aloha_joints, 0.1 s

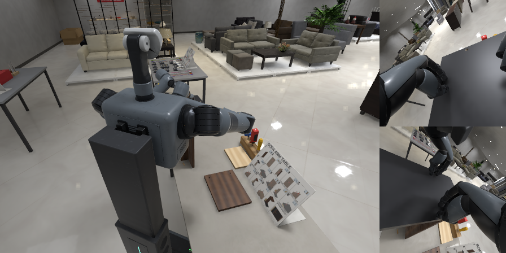R joints 55 35 -65 128 22 -99 82, 491 33 1226, 13 1 -99, 99 10 13, 10, tips 17 33 124, 25 60 124, 6 60 124, -14 61 121. L joints 29 22 -16 112 26 -86 13, 619 129 1226, 11 -5 -99, -92 38 -12, 10, tips 16 -33 123, 25 -60 124, 6 -60 124, -14 -61 121. Torso joints 879. Base. Camera -474 -398 1799, 76 33 -56, 39 -92 -1
[0.514, 0.380, -0.283, 1.951, 0.462, -1.501, 0.228, 0.11, 0.016, -0.033, 0.123, 0.025, -0.060, 0.124, 0.006, -0.060, 0.124, -0.014, -0.061, 0.121, 0.960, 0.617, -1.129, 2.226, 0.382, -1.722, 1.424, 0.11, 0.017, 0.033, 0.124, 0.025, 0.060, 0.124, 0.006, 0.060, 0.124, -0.014, 0.061, 0.121, 0.879, 0.000, 0.000, 0.000]

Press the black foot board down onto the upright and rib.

[0.508, 0.378, -0.290, 1.929, 0.459, -1.479, 0.222, 0.11, 0.016, -0.033, 0.123, 0.024, -0.060, 0.124, 0.006, -0.060, 0.124, -0.014, -0.060, 0.121, 0.952, 0.618, -1.138, 2.209, 0.374, -1.702, 1.421, 0.11, 0.017, 0.033, 0.124, 0.024, 0.061, 0.125, 0.006, 0.060, 0.124, -0.014, 0.061, 0.121, 0.879, 0.000, 0.000, 0.000]
